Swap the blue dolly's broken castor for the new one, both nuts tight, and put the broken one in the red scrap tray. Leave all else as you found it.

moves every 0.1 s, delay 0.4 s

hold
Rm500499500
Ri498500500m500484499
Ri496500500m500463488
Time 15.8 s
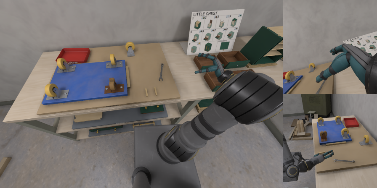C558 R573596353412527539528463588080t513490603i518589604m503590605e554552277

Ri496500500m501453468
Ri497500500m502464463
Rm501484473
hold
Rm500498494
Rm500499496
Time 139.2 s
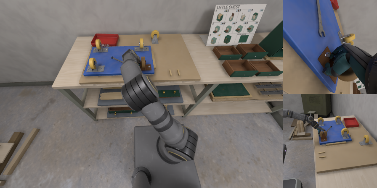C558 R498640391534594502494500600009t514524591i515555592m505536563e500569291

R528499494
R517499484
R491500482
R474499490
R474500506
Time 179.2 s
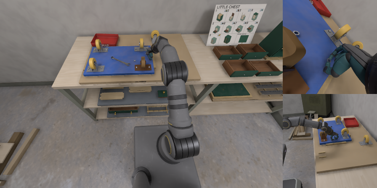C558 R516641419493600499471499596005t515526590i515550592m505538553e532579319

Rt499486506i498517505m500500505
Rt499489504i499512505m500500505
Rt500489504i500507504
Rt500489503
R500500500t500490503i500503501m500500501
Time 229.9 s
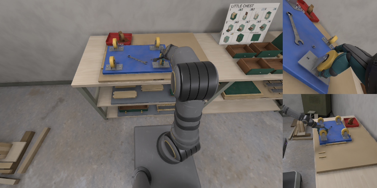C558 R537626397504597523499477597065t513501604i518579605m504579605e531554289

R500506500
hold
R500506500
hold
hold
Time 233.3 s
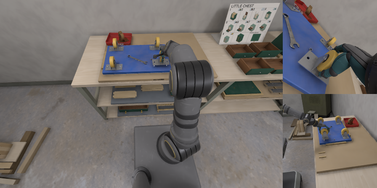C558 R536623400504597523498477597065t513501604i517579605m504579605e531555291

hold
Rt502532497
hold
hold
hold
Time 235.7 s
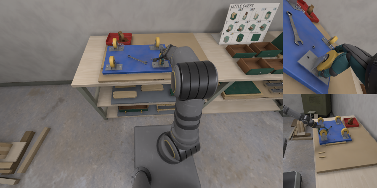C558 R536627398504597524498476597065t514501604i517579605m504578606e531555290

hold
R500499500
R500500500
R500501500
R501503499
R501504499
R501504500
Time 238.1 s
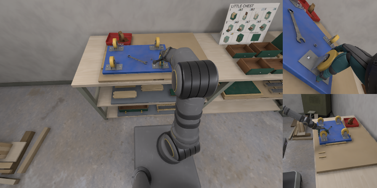C558 R536630398504597524498476597080t513490603i518590604m504590606e532555291

R500499500
R500494498
R500486498
R502475499499500501500
R506467504498499502500
R515464518495498505500
R522465531493497507500
R524472535493497507500
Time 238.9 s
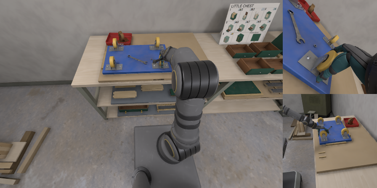C558 R536629397504597523498477597080t513489603i518589604m503590606e532555290

R520479529494497506500
R512488517
R506494508
hold
hold
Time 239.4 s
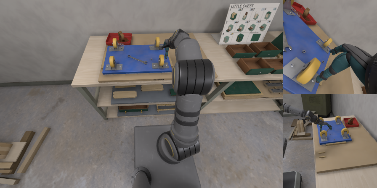C558 R542614405497599516497484599080t513489603i518588605m503590606e533557296

hold
Rm500499500
Ri498501499m500485499
Ri496501499m500462488
Ri496501499m501452469
Ri497503499m502465462
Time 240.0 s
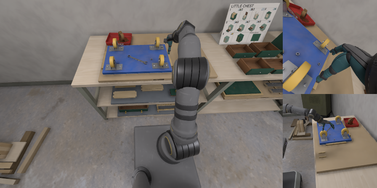C558 R545611409494599513495486599080t513489603i518588605m503590606e535560301

Rm501484473
Rm501496488
Rm500498494
Rm500499495
R501504502499498500500t500505501i499494501
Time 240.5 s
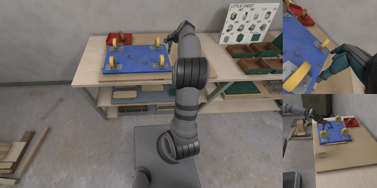C558 R545611409494599514495486599060t512490603i513586605m505539572e535560301

R502511505498496501500t500509500i499489497
R504522511496493501500t500511495i500488493
R506533516495490501500t500513489i500490489
R506542519494487502500t501511487i501491488
R507545521493485502500t501511491i501490493
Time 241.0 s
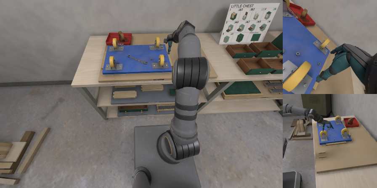C558 R545612410494599513494487599055t513492604i513585605m505536563e535560302

R507542519494486502500t501511495i501490496
R506534516495489501500t501510498
R504523510497493501500t500505499i500495500
R502512505i501495500
hold
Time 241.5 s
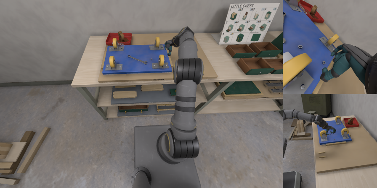C558 R547627416491600503478495597027t514511592i513566592m505536562e540571313

Rt500501500
Rt501503500i500499500
Rt501504500
Rt500501500i500498500
Rt500504499i501494498m500500498
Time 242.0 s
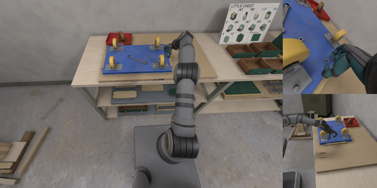C558 R548635420490599498470499595016t514518590i514558591m505536562e545582321

Rt499500500i500499500m500501500
Rt500501500i500502500
Ri499503501
Rm500500501
R500502502
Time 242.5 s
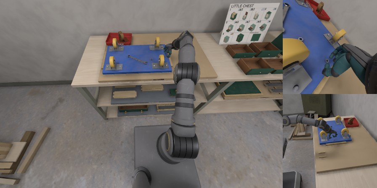C558 R548635420490599498470499595010t514522590i515554591m505536561e545582321

R500506505
R500512509
R500516511
R500517510
R500513506
R500508503
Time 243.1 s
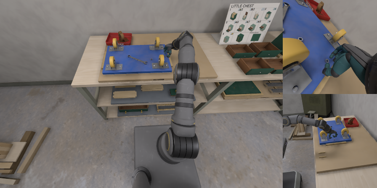C558 R548636420490599498470499595011t514522590i514557591m505537563e545583321

R500503501
hold
hold
hold
hold
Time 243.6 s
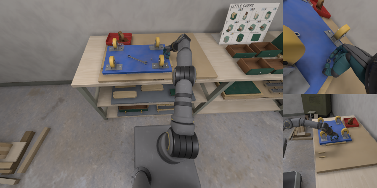C558 R548641424490599498470499595011t514522590i514557591m505537563e546589324

Rt500505500i500495500
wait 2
Ri501495500
Ri500495500
Rt500501500
Rt500499499i500499499
Rt501501499i501498498m500500498
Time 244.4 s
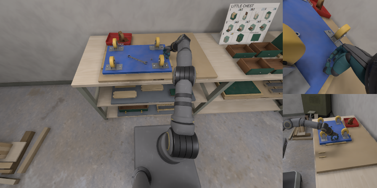C558 R548642424490599498470499595005t514526590i515553592m505537563e546589325

Rm500500497
Rt501503499i501497499
Rm500500497
Rt500503499
Ri500497499m500500497
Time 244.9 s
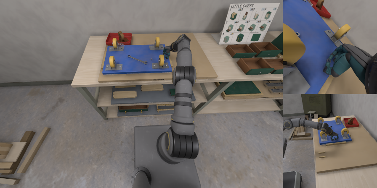C558 R548642424490599498470499595004t514526590i515550591m505537562e546589325

hold
Rt500503499m500500497
hold
R500499500
R500497500
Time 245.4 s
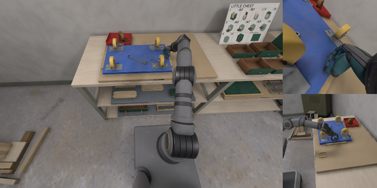C558 R548642424490599498470499595003t515527590i516549591m505537558e546589325

R501492496
R503484490e495483492
R503482481500497500500e495472487
R502486471500492500500e497466481
R501493463500487500500e501464478
R500498459500484501500e503468476
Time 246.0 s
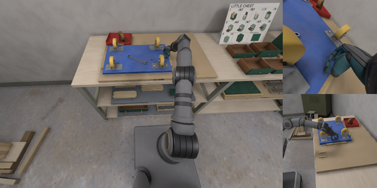C558 R548641423490599498470499595003t514527590i515549591m505537555e546589324

R499500458500484500500
R498502460500486500500
R497503467499489500500
R498504478
R498503489
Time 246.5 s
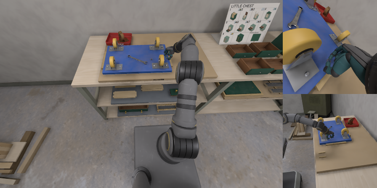C558 R549637412490599498458498591003t514527590i515549591m505537555e545575317

R499502496
hold
hold
hold
hold
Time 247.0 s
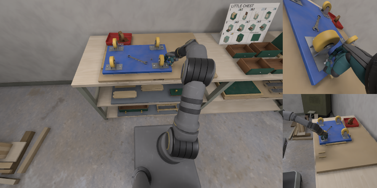C558 R548638399490599496446498584003t514527590i515549591m505537555e546568310

R501501500
R500503500
R500505500
R500505500500499500500
hold
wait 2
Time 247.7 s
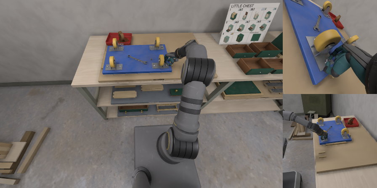C558 R547638399490599496446498584003t514527590i515549591m505537555e546568310

hold
Rt500501500i500499500
Rt500499500i500501500
Rt500498500
Rt500498500i500502500
Rt500497500i500503500
hold
Rt500499500i499503500m500500503
R500500500501501500500m500500505
R501500500500504501500t500500501i499502500m500500505
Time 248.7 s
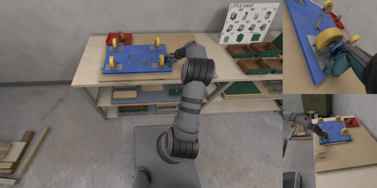C558 R547640399490599496445498584006t514525590i515551592m505537555e546568310

R501500500500508502500i500501500m500500504
R501500499498513503500m500500502
R501500499498517504500m500500502
R500499499498519504500
R501499500498521504500
R501500500498521504500
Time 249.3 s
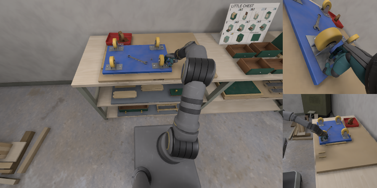C558 R547640399489599496447498585009t514524590i514555592m505536560e546567310

R500500499498521505500
R497500498498518505500
R493499497498515505500
R491500497498510504500
R489500497499505504500
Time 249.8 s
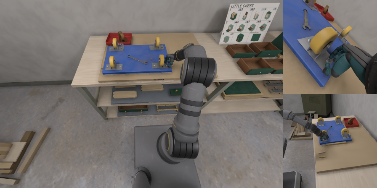C558 R548640398482598497474498597010t514523591i515555592m505536562e543564307

R493500495
R499500493
R515500494
R528500499
R527499511
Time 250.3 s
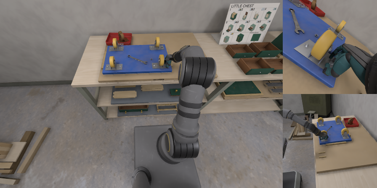C558 R545640397475597499495500600010t514523591i515555592m505536562e541562304

R516500519
R490499517
R472500507
R473500491
R482501481t505501500
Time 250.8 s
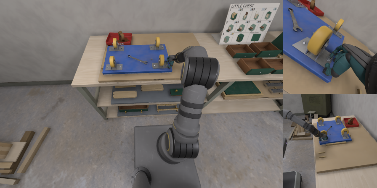C558 R550640397474597499495500600011t514523591i515557592m505536562e543562304

R508501484t506502499
R529500493t502501500
R527500509
R516500518t499500500
R490499517
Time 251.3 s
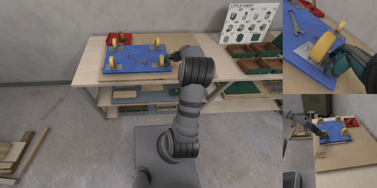C558 R544640398474597499495500600010t513523591i515555592m505536562e541562304

R473500507
R474500492
R483501482
R510500484t503503499e500492490
R528500492t501501500
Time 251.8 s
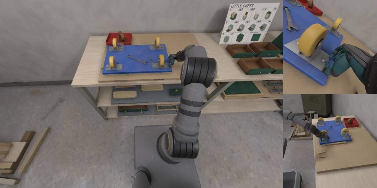C558 R550640400474596498495500600009t515524591i515555592m505536562e543565307

R526500508
R516501518
R490499517
R473500508
R474500492
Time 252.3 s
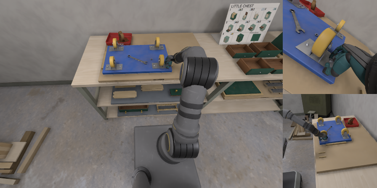C558 R547640396474596499494499600010t515524591i515558593m505536562e542562303

R485500482
R510500484t502502499
R528500492
R526500508
R516501518
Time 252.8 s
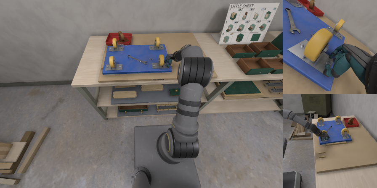C558 R546640400474597499495500600012t512521592i515555592m505536562e540564306

R490499517
R473500508
R474500491
R482500481
R494500483
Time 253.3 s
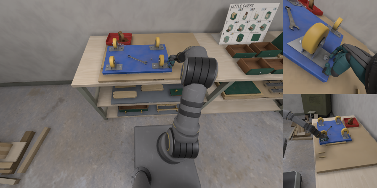C558 R551640398474597499495500600009t515524591i515556592m505536562e543564306

hold
R501500497
hold
hold
R516500501
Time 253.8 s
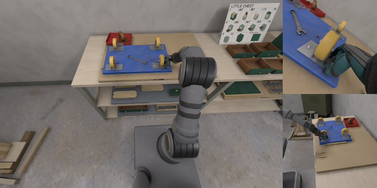C558 R543640396474597499495500600010t514523591i515555592m505536562e541561303

R529500503
R528500512
R516500519
R489499517
R472499507
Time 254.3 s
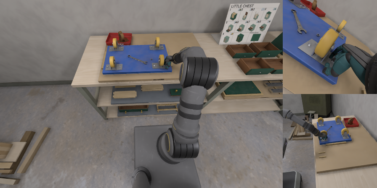C558 R546640395474596499495500600010t515524591i515556592m505536562e541561303

R474499491
R485500481
R510500484
R528500493
R526500509e506509511
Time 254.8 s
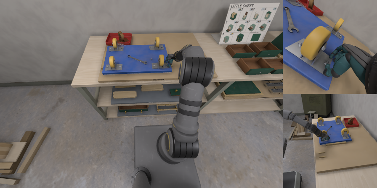C558 R546640400474597499495500600012t511521591i515555592m505536562e542565307

R516501518e501514516
R490499517
R472500507
R474499492
R483501482
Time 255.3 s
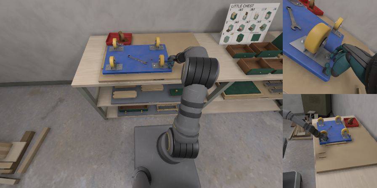C558 R551641397474597499495500600010t515524591i515556592m505536562e543563304

R510501484
R528500492
R526500508
R516500518
R491499517i500497499
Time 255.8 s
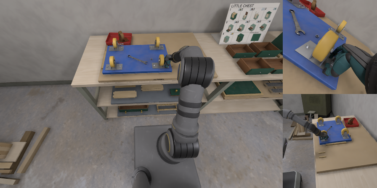C558 R544640397474597499495500600010t514523591i515555592m505536562e540563304

R473500508i500499500
R474500492
R485500482
R510501484
R528500492
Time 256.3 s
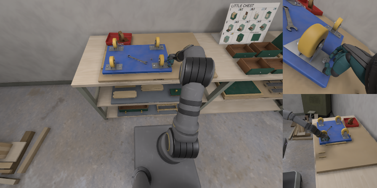C558 R549640400474597498495500600011t513522591i515555592m505536562e542565307

R526500508
R516500518
R490499517i500497499
R472500507i500499499
R474500491
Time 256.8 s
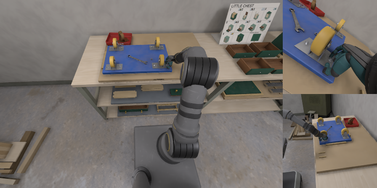C558 R549640396474597499495500600011t515524591i515558593m505536562e542562303

R483501482
R510501484t502502499
R528500493
R527500509
R517500519e501513517
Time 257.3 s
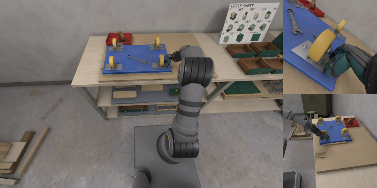C558 R544640399474597499495500600010t514523591i515555591m505536562e541564306

R491499516
R472500507
R474500491
R483501482
R510501484
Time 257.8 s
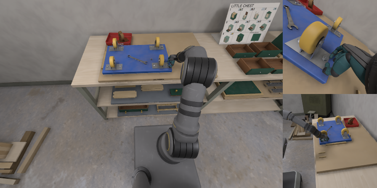C558 R551641400474596499495500600009t515524590i515555591m505536562e543564306

R528500493
R527500509
R517500519
R491500516
R472500507
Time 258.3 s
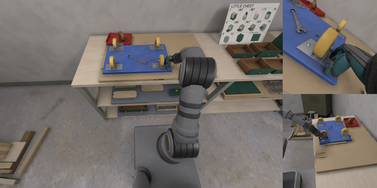C558 R546641396474596499495500600009t515524590i515556592m505536562e541562304

R474499491
R480500482
R494501483
hold
R500500497
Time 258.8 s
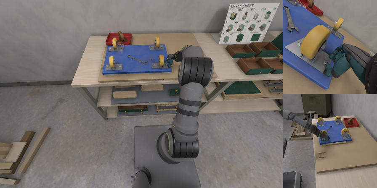C558 R546641400474597499495500600011t511522591i515555591m505536562e541565307

hold
hold
R516500501
R529500503
R528500512
R518500519
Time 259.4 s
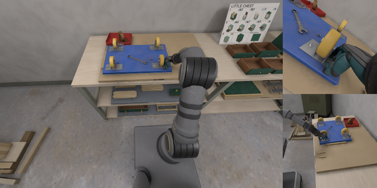C558 R543641395474597499495500600009t515524590i515555591m505536562e540561303

R492500517
R473500508
R474499492
R483500483
R509501485
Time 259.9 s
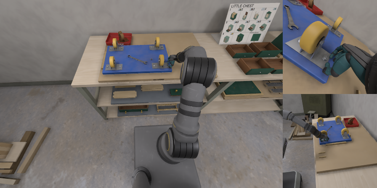C558 R551641399474596498495500600009t515524590i515555591m505536562e543564306

R528500493
R527500508
R517500516
R490499515e492508510
R472500506
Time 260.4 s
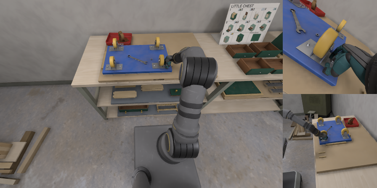C558 R546641396474596499495500600009t515524590i515555592m505536562e541562304

R473500492
R484501484
R511500486
R528500494
R526500508
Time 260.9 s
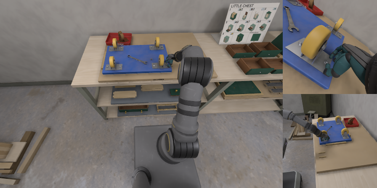C558 R546641400474596499495500600011t512522591i515555591m505536562e541565307

R518500516
R491500514
R473500506
R474500493
R482500484
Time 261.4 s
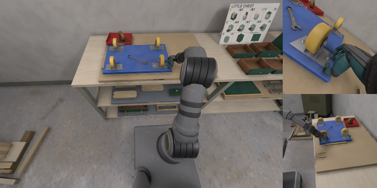C558 R550641397474597499495500600009t515524590i515556592m505536562e543563305

R508500486t505501500
R528500494t501500500
R527500508
R518501516t499500500
R491500514
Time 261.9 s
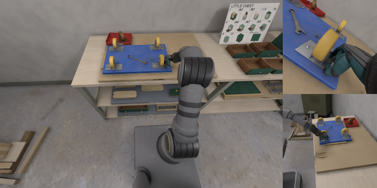C558 R544641397474597499495500600009t514524590i515555591m505536562e541563305

R472500506
R474499492
R482501484
R508500486t506501500
R527500494t502500500
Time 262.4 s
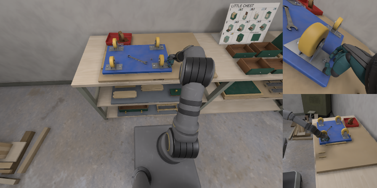C558 R549641400474597499495500600010t513523590i515555591m505536562e543565307

R527500508
R520501517t499500500
R506500515
R500500509
hold
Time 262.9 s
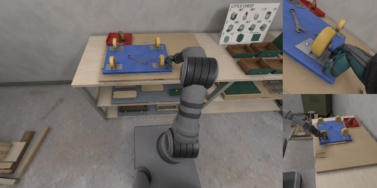C558 R548641396474597499494500600010t515524590i515557592m505536562e542562304

hold
hold
R485499499
R472499497e486494494
R473499489
R483501483t505501500
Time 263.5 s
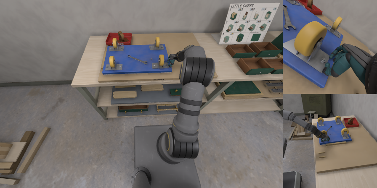C558 R551641401474597499495500600009t514524590i515555591m505536562e543565308

R508501486t506501500
R528500493t502500500
R528500503
R522500508t499500500
R508500508
